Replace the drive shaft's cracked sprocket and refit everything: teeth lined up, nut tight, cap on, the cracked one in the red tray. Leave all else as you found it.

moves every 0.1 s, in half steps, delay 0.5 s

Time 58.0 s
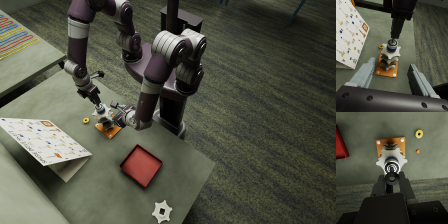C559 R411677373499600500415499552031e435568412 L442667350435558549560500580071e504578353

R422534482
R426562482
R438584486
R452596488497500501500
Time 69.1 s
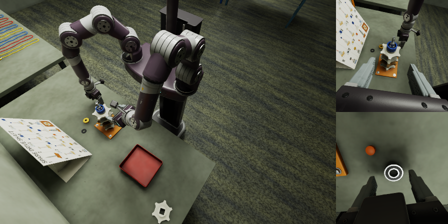C559 R383741417500600500415500553072e394612420 L442667350435558549560500580071e504577353

R543400470
R543402469
R542404459
R538410448
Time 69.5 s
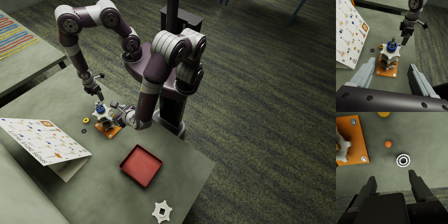C559 R391720411500600500415500553072e404592417 L442668350435558549560500580071e504577353

R534424430
R529438414501498498500
R525452405
R522464406
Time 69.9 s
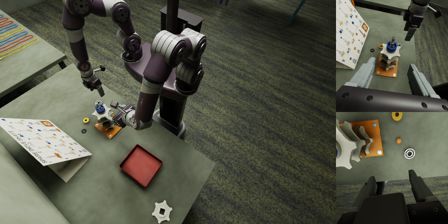C559 R400697404499600500415499553072e420574419 L442667350435558549560500580071e504577353

R517490423498500499500
R512516447
R507540474
R503552490
